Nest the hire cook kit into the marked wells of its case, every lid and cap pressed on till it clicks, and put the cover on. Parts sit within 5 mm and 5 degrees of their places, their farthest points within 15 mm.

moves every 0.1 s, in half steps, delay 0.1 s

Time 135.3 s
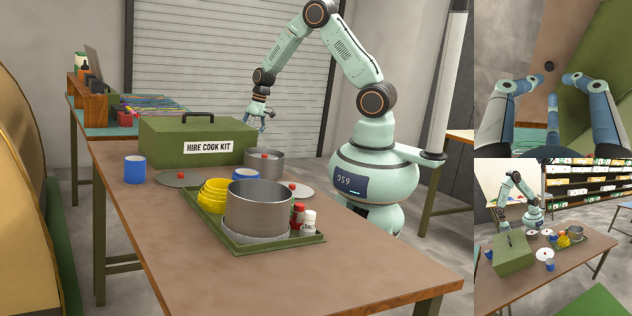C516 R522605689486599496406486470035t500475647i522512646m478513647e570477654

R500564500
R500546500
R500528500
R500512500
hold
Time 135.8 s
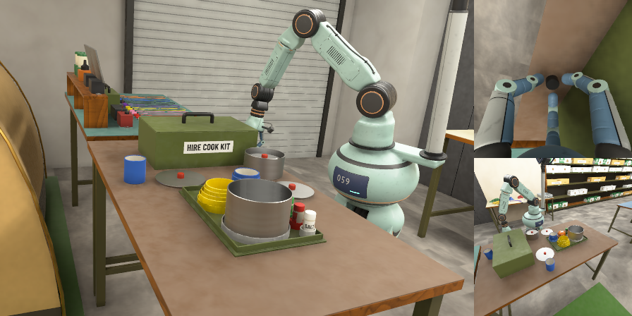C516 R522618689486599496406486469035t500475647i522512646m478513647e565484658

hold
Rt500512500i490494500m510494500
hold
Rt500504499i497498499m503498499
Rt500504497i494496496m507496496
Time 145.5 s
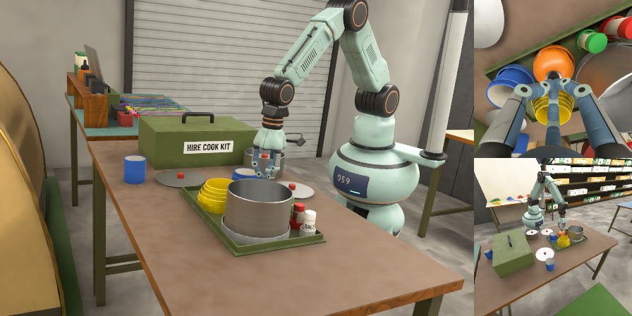C516 R530597539498600499455498411000t500495646i506503646m496504646e580477581

hold
hold
R502502500
hold
hold
R502488502
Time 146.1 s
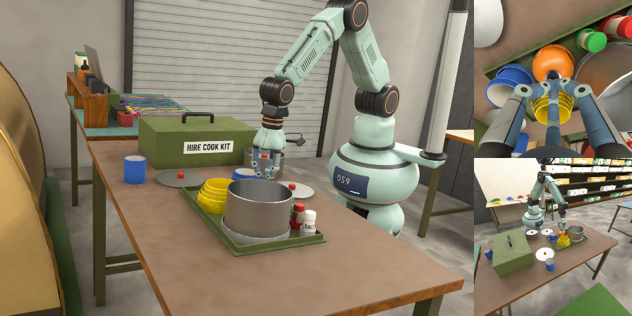C516 R530597538498600499455498411000t500495646i505504646m496504646e580477582

R505476507t500522483i472484473m529482472
R517476528500496500500t500501494i492496490m508495490
R531488552500490500500t500480500i514509500m485509500
R542506570500486500500t500476501i520513502m479513501
R550522581502486500500m481512503
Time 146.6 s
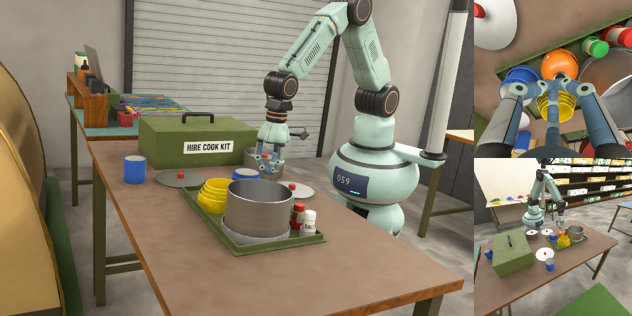C516 R535593546498600499459498409011t500484645i511507644m490507644e585470588

R550532585502486500500t500491501i510506502
R553536587500486500500t500498500m496502500
R553538587500486498500i501500500m499500500
R550538581502486498500t500501500
R545536574502488500500m500499500
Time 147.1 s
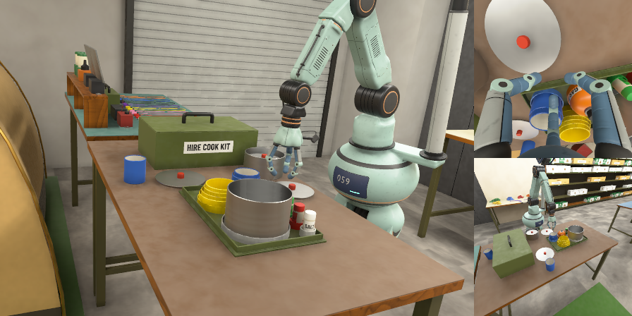C516 R549602570498600498472498404043t500470646i525515647m475515647e587466595

R536528561502490500500i500499500m501499500
R525520542502492500500
R516512526
R508506513500498500500
hold
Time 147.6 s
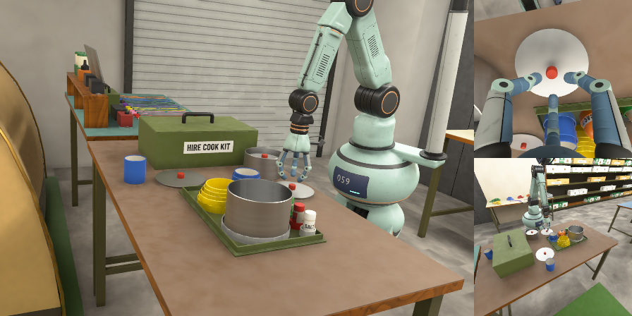C516 R557608582498600499479499402042t500471646i525514647m476514647e586465597

hold
hold
R502518500
R504534501502500498500
R502536502
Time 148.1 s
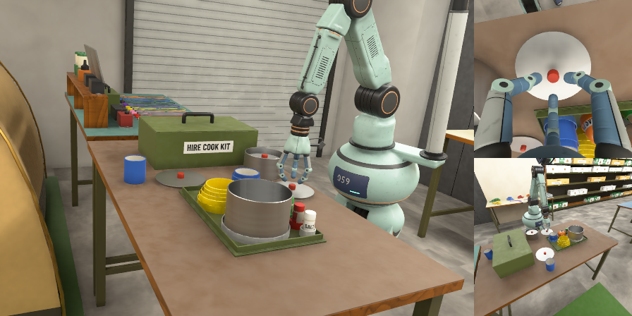C516 R557612583499600499479499402041t500471646i525514647m476514647e583468595

R500530500500500500500
R500518500
hold
hold
Rt500505500i494497500m505497500
Rt500511500i489494500m510494500
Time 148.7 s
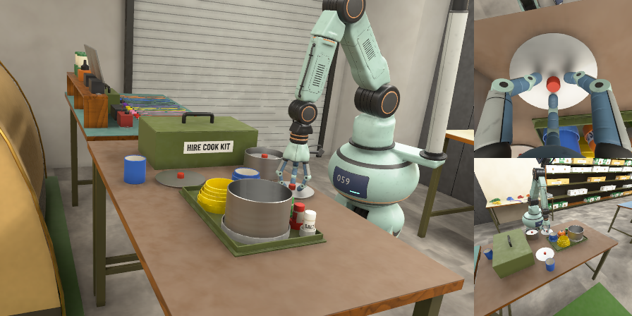C516 R557616583499600500479499402041t500471646i525514647m476514647e580471593

Rt500511501i489494500m510494500
Rt500511500i490494499m510494499
Rt500505500i499499499m505497500
Rt500504497i494496496m505497497
Rt500509494i486492492m512493492
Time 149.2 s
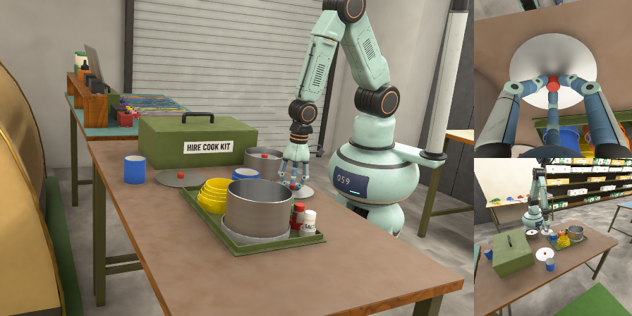C516 R557616583499600499479499402021t500482648i516510648m485509648e580471594

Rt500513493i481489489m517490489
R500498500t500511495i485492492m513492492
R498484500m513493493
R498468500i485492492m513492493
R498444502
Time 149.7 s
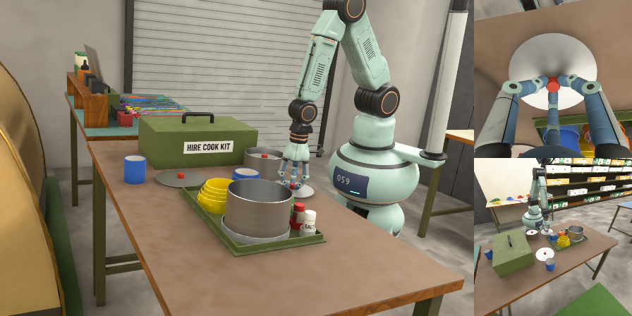C516 R557614583499600499479499402018t500483646i515508647m486509646e583468595

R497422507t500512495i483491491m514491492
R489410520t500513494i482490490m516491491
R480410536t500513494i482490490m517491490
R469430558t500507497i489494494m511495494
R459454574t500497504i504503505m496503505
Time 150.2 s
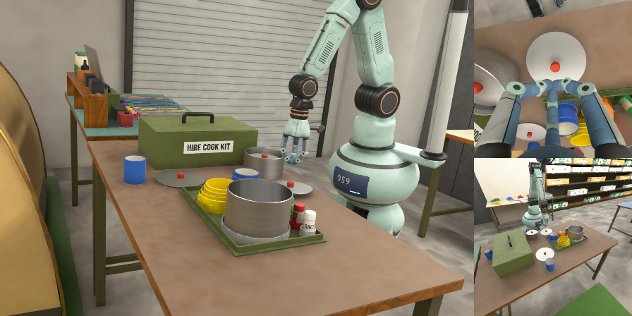C516 R554592589499600499479499402000t500491643i505503642m494502642e599457608

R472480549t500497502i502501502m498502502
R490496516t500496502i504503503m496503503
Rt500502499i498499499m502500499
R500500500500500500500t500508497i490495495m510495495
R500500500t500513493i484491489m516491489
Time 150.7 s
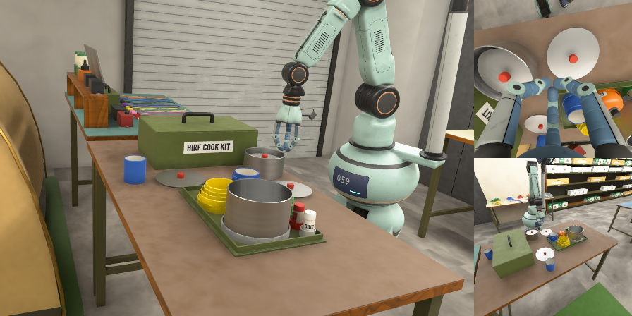C516 R549588597499600499479499402003t500490645i507504645m492504645e600456610

Rt500500501i499499500m501500500
Rt500497503i504503503m496503503
Rt500497502
Rt500497501i504503502m497502502
R501504496t500486500i513507500m488507500
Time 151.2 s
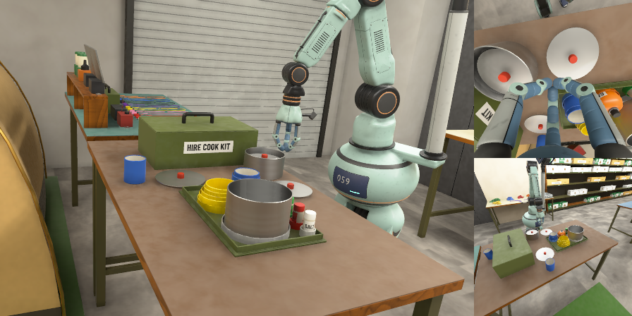C516 R549588597499600499479499402005t500489647i509505647m491505646e600456610

R506510489t500483500i515509500m485509500
R513520478
R519532466i507504500
R522544460
R525554455
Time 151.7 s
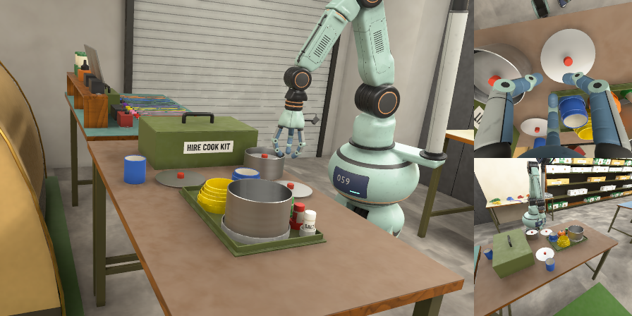C516 R552594591499600499479499402040t500472647i524514647m476514647e595458606

R520554462500500500500
R514552475
R508540489
R503528495
R500514500
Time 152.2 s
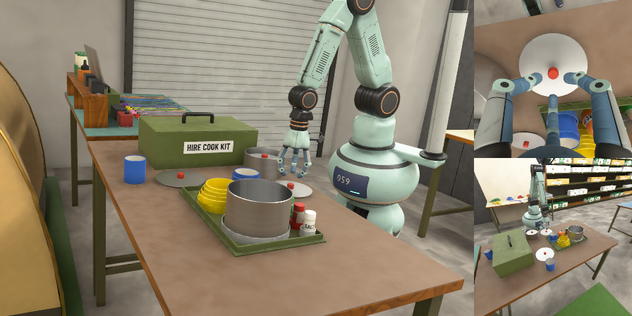C516 R556607584499600500479499402041t500472647i524514647m475514647e586465598

hold
R500500500
hold
hold
R500510500
R500528500
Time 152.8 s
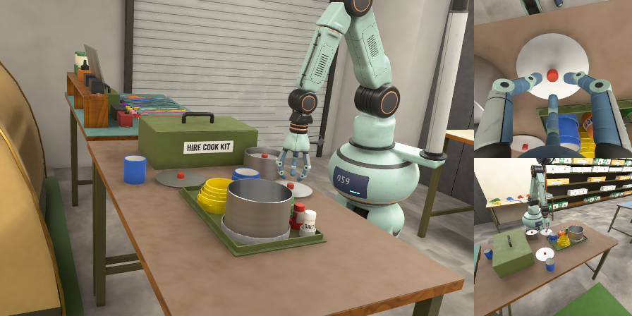C516 R556609584499600499479499402041t500472647i524514647m475514647e585466598

R500536500
R498534500
R500522500
R500508500
hold
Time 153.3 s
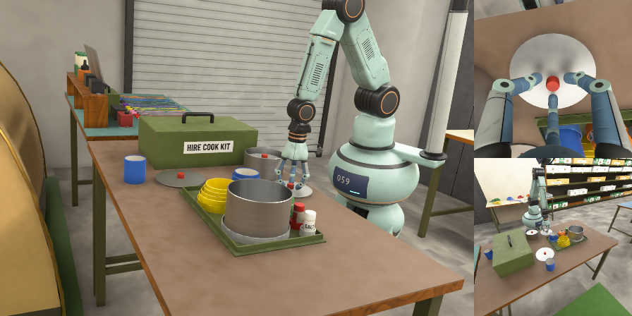C516 R556616584499600499479499402041t500472647i524514647m475514647e580471594

hold
Rt500507500i494496500m506496500
Rt500512500i490494500m510494500
Rt500512500i489494500m510494500
Rt500511500i490494500m510494500
Rt500503498i496498497m504498497
